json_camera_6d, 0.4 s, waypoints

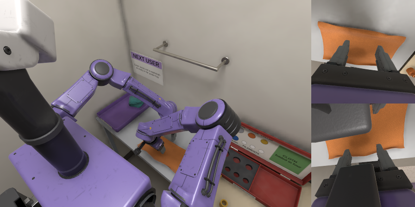R 10 231 852, 24 54 80, 78 38 -50, 64. L 69 181 903, 7 73 68, 78 39 -50, 64. Base. Camera 1638, -7 -73 -68
{"right": {"position": [0.010, 0.231, 0.852], "rotation": [0.577, -0.748, 0.328, 0.779, 0.384, -0.495], "gripper": 0.064}, "left": {"position": [0.069, 0.181, 0.903], "rotation": [0.628, -0.558, 0.543, 0.775, 0.389, -0.497], "gripper": 0.064}, "base": [0.000, 0.000, 0.000]}

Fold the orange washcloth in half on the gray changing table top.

{"right": {"position": [0.016, 0.287, 0.903], "rotation": [0.578, -0.751, 0.320, 0.778, 0.388, -0.494], "gripper": 0.061}, "left": {"position": [0.074, 0.236, 0.955], "rotation": [0.623, -0.562, 0.545, 0.779, 0.382, -0.497], "gripper": 0.061}, "base": [0.000, 0.000, 0.000]}
